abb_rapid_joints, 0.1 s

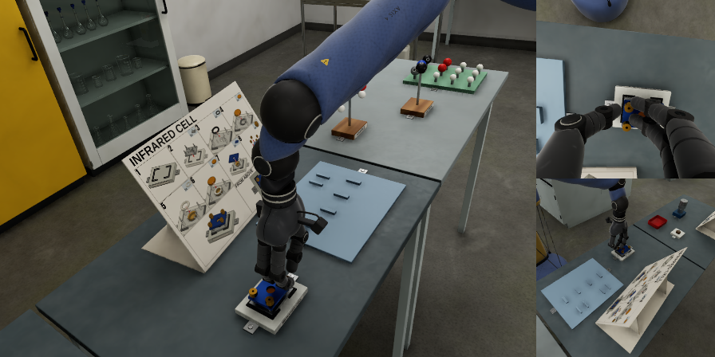R joints 108 -6 -116 76 -67 23 86, 800 227 62, 0 1 -100, 6 100 1, 12, tips 0 -18 176, 15 17 178, -15 17 178. Torso joints 621. Camera 491 718 684, 46 -69 -57, -86 -49 -10
MoveAbsJ [107.8,-5.7,-115.9,76.0,-66.7,23.3,86.3], vmax, fine, tool0;
g_MoveTo 12.3;
Set_thumb [0.0,-18.0,176.5];
Set_index [15.2,17.1,178.2];
Set_middle [-15.2,16.5,178.0];
Set_torso [621.4];

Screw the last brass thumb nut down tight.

MoveAbsJ [110.4,-7.2,-120.5,76.5,-62.0,26.6,62.2], vmax, fine, tool0;
g_MoveTo 12.4;
Set_thumb [0.0,-18.6,176.6];
Set_index [15.2,17.6,178.3];
Set_middle [-15.2,17.2,178.2];
Set_torso [622.7];
